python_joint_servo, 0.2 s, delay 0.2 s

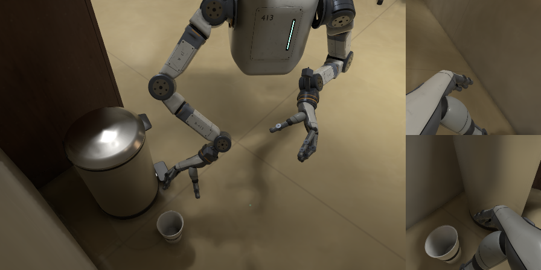R joints 36 41 -88 91 6 -98 -165, 406 -302 168, 65 -20 -73, -34 -94 -4, 96, tips 15 -12 123, 21 106 124, 4 106 125, -13 107 122, -28 104 102. L joints -21 25 -32 138 -27 -41 111, 367 22 376, 50 -78 -38, -85 -53 -2, 96, tips 15 12 123, 21 -106 124, 4 -106 125, -13 -107 122, -28 -104 102. Torso joints 18. Camera 900 -224 1066, -64 0 -77, 2 100 -2
right.servo_j([0.632, 0.718, -1.528, 1.596, 0.101, -1.702, -2.875])
right.gripper.move(0.096)
right.move_thumb(0.015, -0.012, 0.123)
right.move_index(0.021, 0.106, 0.124)
right.move_middle(0.004, 0.106, 0.125)
right.move_ring(-0.013, 0.107, 0.122)
right.move_little(-0.028, 0.104, 0.102)
left.servo_j([-0.365, 0.444, -0.560, 2.409, -0.465, -0.709, 1.933])
left.gripper.move(0.096)
left.move_thumb(0.015, 0.012, 0.123)
left.move_index(0.021, -0.106, 0.124)
left.move_middle(0.004, -0.106, 0.125)
left.move_ring(-0.013, -0.107, 0.122)
left.move_little(-0.028, -0.104, 0.102)
torso.move(0.018)

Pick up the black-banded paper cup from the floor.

right.servo_j([0.609, 0.683, -1.547, 1.535, 0.098, -1.689, -2.882])
